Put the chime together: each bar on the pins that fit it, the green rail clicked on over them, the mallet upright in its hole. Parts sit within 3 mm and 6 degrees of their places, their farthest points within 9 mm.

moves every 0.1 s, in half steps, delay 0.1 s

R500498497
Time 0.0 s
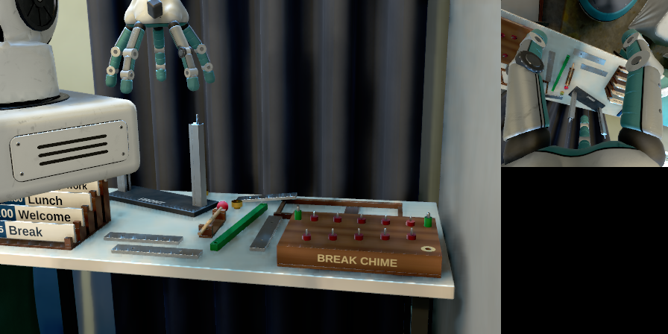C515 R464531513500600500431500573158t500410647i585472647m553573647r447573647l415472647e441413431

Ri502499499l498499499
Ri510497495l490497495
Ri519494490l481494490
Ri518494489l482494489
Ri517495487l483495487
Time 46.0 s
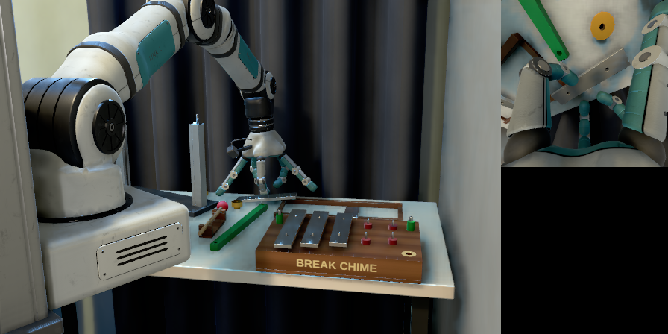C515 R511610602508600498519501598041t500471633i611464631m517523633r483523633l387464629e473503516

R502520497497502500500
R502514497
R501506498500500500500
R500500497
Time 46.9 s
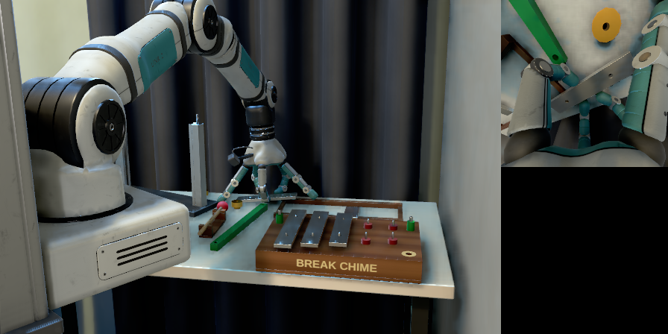C515 R512614602508600496520503598037t500474633i611464631m516522633r484522633l387464629e474508518

Rt500500499r500500499
Rt500507495i500500499m496494496r504494496l501500501
Rt500514489i498501502m492489490r508489491l504501504
Rt500517487i495502504m491487488r510486489l507502506
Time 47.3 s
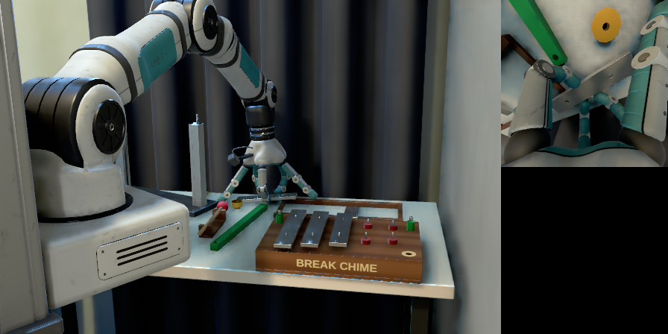C515 R512614602508600496520503598030t500477632i609464632m513519633r486519632l388464630e474508518

Ri494502505m493488490r508488491l507502506
Ri493502505m493488492r506489493l506502505
Rt500516488i494502505m494490494r505490494l506502505
Rt500515488i494502505m495491495r505492495
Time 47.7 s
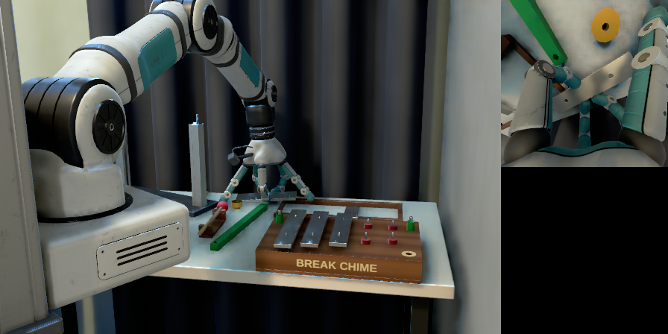C515 R511614602508600496520503598025t500477633i606466636m511516629r488516629l396466637e474508518

Rt500515488m496492496r504493496
R501498496t500514489m497493497r503494497l502501501
R501488496t500513490m498493498r503494498
R501472498m498494498r502494498
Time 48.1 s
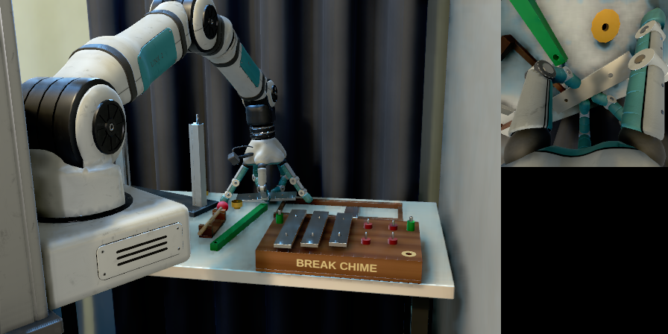C515 R511613602507600496520503598026t500477633i604466637m511516630r488516630l401468641e474508518

R501452498500494500500t500512490
R502438491500486500500t500511491m498494497r502495498
R514434468499476502500m499494497
R529438442498468503500t500510492m499495498r501495498
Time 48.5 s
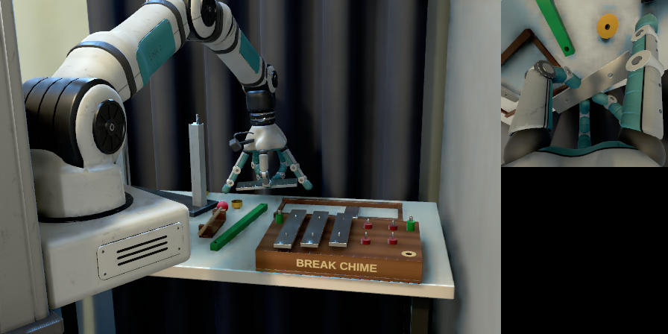C515 R512603601508600496513503599026t500477633i600468640m512517631r488517631l405469643e474502516

R541454418499462504500
R545472406499456504500m500495498r500496498
R547484400498450503500
R547490403498448503500
